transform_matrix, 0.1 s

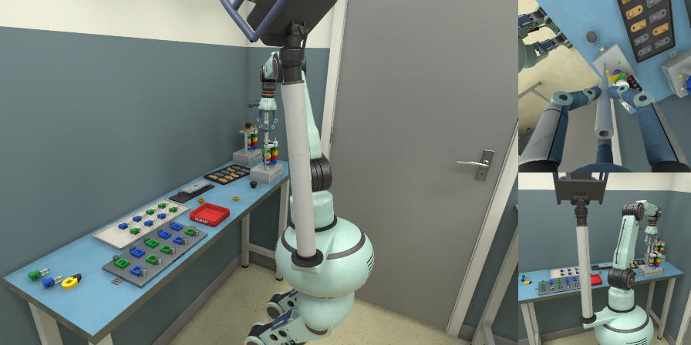R 311 -385 275, 0 2 -100, 39 -92 -1, 11, tips 0 -14 145, 11 6 146, -12 7 145. Base. Camera -291 897 597, 41 -84 -36, -89 -45 3
matrix: 0.922 0.387 0.005 0.311 0.387 -0.922 0.016 -0.385 0.011 -0.013 -1.000 0.275; gripper: 0.011; thumb: 0.000 -0.014 0.145; index: 0.011 0.006 0.146; middle: -0.012 0.007 0.145
base: 0.000 0.000 0.000

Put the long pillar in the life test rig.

matrix: 0.922 0.387 0.005 0.311 0.387 -0.922 0.016 -0.385 0.011 -0.012 -1.000 0.267; gripper: 0.000; thumb: 0.000 0.001 0.138; index: -0.005 -0.003 0.136; middle: 0.006 -0.003 0.134
